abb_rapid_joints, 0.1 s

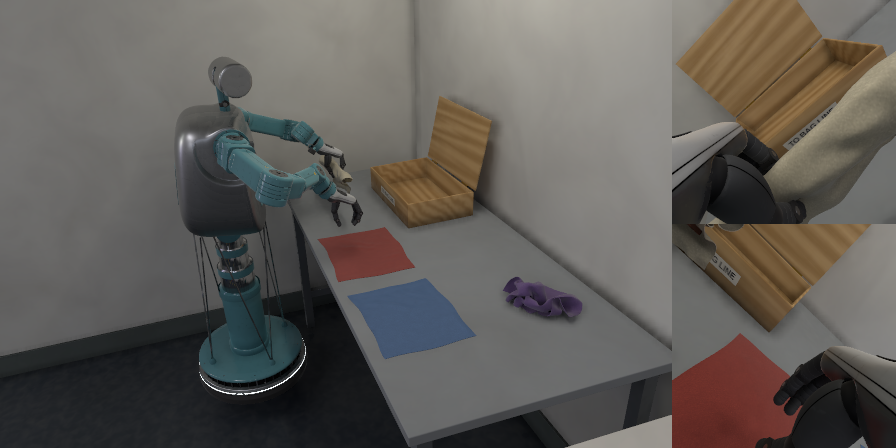R joints 82 77 -99 137 34 -62 75, 409 -287 112, 0 0 -100, 100 1 0, 36, tips 15 21 124, 21 72 126, 4 72 126. L joints 72 19 -76 119 29 -109 88, 457 39 167, 5 1 -100, -99 -13 -5, 6, tips 15 -34 123, 21 -54 125, 4 -55 125. Torso joints 310. Base. Camera 34 -1978 963, 18 88 -44, 97 -24 -8
T_ROB_R: MoveAbsJ [82.5,77.0,-99.0,136.6,34.0,-62.5,74.8], vmax, fine, tool0;
T_ROB_R: g_MoveTo 36.5;
T_ROB_R: Set_thumb [15.2,20.9,124.4];
T_ROB_R: Set_index [21.1,72.3,125.6];
T_ROB_R: Set_middle [4.1,72.4,125.6];
T_ROB_L: MoveAbsJ [71.8,18.7,-75.8,118.5,29.0,-109.4,88.3], vmax, fine, tool0;
T_ROB_L: g_MoveTo 5.9;
T_ROB_L: Set_thumb [15.4,-33.8,123.2];
T_ROB_L: Set_index [21.0,-54.1,124.7];
T_ROB_L: Set_middle [4.3,-55.2,124.6];
Set_torso [310.5];
Set_base [0.0,0.0,0.0];

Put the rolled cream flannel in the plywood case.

T_ROB_R: MoveAbsJ [82.6,76.9,-98.9,136.5,34.2,-62.7,74.7], vmax, fine, tool0;
T_ROB_R: Set_thumb [15.4,21.3,124.4];
T_ROB_R: Set_index [21.0,71.9,125.6];
T_ROB_R: Set_middle [4.1,72.0,125.5];
T_ROB_L: MoveAbsJ [71.8,18.7,-75.8,118.6,29.1,-109.4,88.2], vmax, fine, tool0;
T_ROB_L: g_MoveTo 0.0;
T_ROB_L: Set_thumb [16.6,-44.5,119.8];
T_ROB_L: Set_index [20.6,-46.7,122.1];
T_ROB_L: Set_middle [4.5,-51.6,122.8];
Set_base [5.5,-7.4,-0.6];
